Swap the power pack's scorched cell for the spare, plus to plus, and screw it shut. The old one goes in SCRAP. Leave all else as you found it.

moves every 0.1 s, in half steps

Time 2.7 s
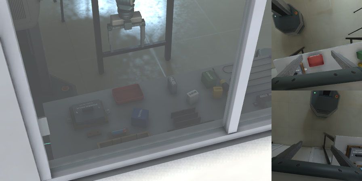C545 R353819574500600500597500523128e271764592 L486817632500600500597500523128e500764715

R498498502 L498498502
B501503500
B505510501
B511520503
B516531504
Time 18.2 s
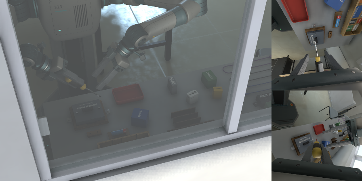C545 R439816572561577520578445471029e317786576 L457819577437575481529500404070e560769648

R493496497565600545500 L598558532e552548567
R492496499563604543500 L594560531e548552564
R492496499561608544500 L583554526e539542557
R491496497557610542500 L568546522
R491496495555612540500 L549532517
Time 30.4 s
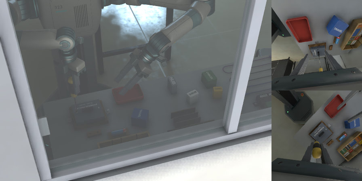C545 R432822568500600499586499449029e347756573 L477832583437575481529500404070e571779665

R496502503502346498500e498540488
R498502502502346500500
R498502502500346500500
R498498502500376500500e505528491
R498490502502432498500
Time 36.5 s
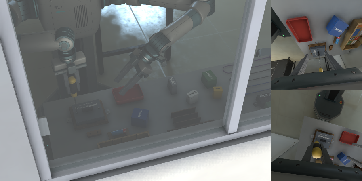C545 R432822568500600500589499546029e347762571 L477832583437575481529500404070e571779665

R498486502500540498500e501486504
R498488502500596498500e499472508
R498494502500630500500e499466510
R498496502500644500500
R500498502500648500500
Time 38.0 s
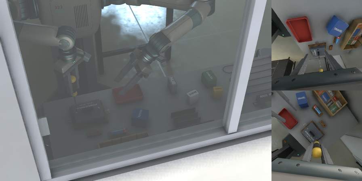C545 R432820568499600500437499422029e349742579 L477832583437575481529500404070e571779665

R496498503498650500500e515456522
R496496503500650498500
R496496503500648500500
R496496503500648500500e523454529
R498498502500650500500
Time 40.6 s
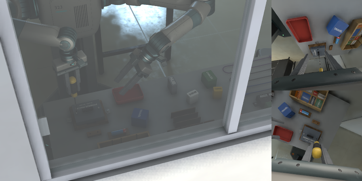C545 R432821568498600499420498440029e350740580 L477832583437575481529500404070e571779665

R498502502502346498500
R498502502502346498500e489546479
R498502502502344500500
R498502502500344500500
R498502502500346500500e493546481
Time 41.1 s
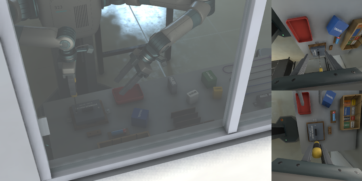C545 R432821568499600499506499400029e348749576 L477832583437575481529500404070e571779665

R498502502502346498500
R498502502502346498500
R498502502502346500500e496544484
R498502502502346500500
R498502502502346500500e500538488
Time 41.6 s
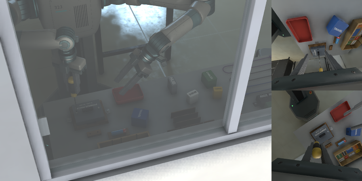C545 R432821568500600499595500469029e347757573 L477832583437575481529500404070e571779665

R496502503502346498500
R496500503502354498500
R496494503
R498488502500466500500
R498486502500540500500e501486504
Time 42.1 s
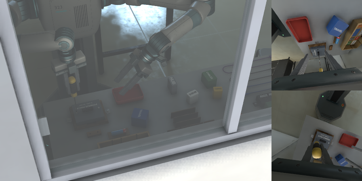C545 R432821568501600501587499549029e347762571 L477832583437575481529500404070e571779665

R498488502500596500500e501472508
R498494502500630500500e499466510
R498496502500644500500
R500498502500648498500
R500498500500648498500e502466512
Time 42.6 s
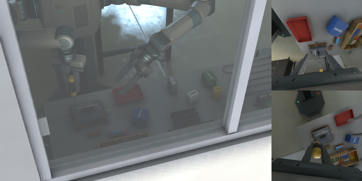C545 R432820568501600500598499478029e347756573 L477832583437575481529500404070e571779665

R498498500500648498500
R498496500500650500500
R498496500500650500500e508464515
R498498500500650500500
R496498501500650500500
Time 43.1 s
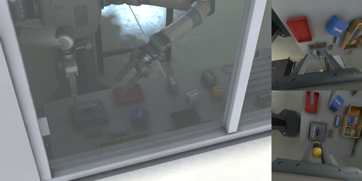C545 R432820568500600499518499402029e347748577 L477832583437575481529500404070e571779665

R496498501500650500500e511460517
R496498501500650500500
R498496500498650500500
R498498502498650500500e517456522
R496498501498650500500
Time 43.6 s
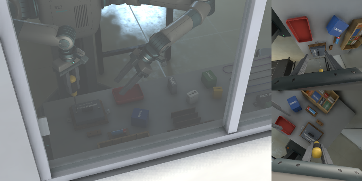C545 R432820568499600499422499437029e349739581 L477832583437575481529500404070e571779665

R496496503500650500500
R496496503500650500500e520454527
R496498503500650500500
R496498501500650500500
R496498503500648500500
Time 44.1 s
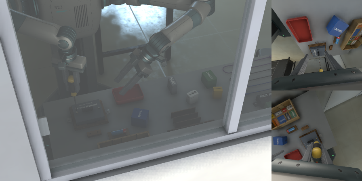C545 R432820568499600501408499538029e352729587 L477832583437575481529500404070e571779665

R498496502500642500500
R498498502500602500500e524466525
R498500502498556500500
R498506500
R498512502500506500500
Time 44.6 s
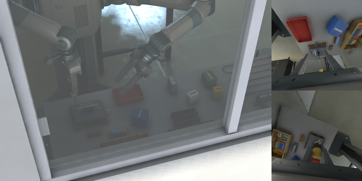C545 R432820568499600501451499587029e356722591 L477832583437575481529500404070e571779664

hold
hold
hold
R498502502500452500500
R498502500500402500500
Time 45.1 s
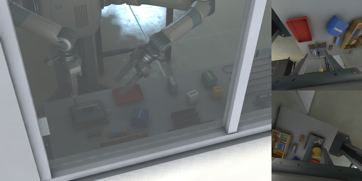C545 R432821568499600501450499587029e356723591 L477832583437575481529500404070e571779664

R498502500502366500500
R496502501502352498500
R496502501502348498500e474558463
R498502500502346498500
R498502500502346500500
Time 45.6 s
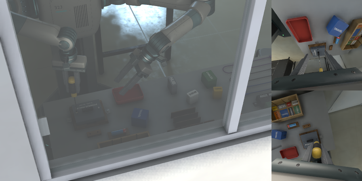C545 R432821568499600500400499500029e351733584 L477832583437575481529500404070e571779664

R498502500502346500500e485554470
R498502500502346498500
R498502502502346498500
R498502502500346498500e488550475
R498502502500346498500
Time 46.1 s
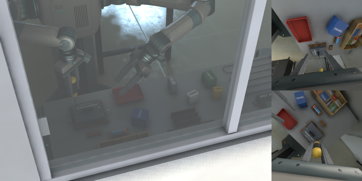C545 R432821568499600499444499417029e349743579 L477832583437575481529500404070e571779664

R498502502502346500500
R498502502502346500500e493548479
R498502502502344500500
R498502502502344498500
R498502502502346498500e496544484
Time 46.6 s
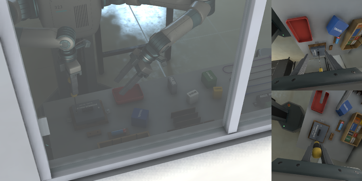C545 R432821568500600499557499418029e347752575 L477832583437575481529500404070e571779665

R498502502502346498500
R498502502502346498500
R498502502500346500500e498540486
R496502503502346500500
R496500503502356498500
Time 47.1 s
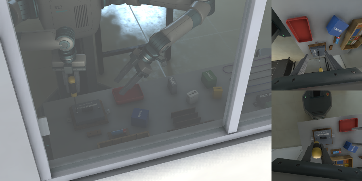C545 R432821568500600500599500512029e347759572 L477832583437575481529500404070e571779665

R496494503502404498500
R498488502500466498500e502502500
R498486502500540500500e501482506
R498488502500596500500e501474508
R498492502500630500500e501470510
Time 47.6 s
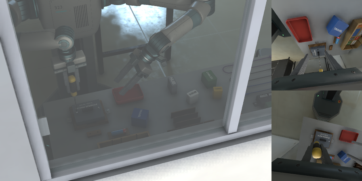C545 R432820568501600500596499529029e347759572 L477832583437575481529500404070e571779665

R498496500500642500500e501470510
R500498500500648498500
R500498500500648498500
R498498502500650498500e504462514
R498498502500650500500
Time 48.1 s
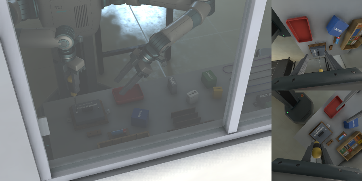C545 R432820568501600500580499440029e347753575 L477832583437575481529500404070e571779665

R498496500500650500500
R498498500500650500500
R498498500500650500500e511462517
R498498500500650500500
R496496501500650500500
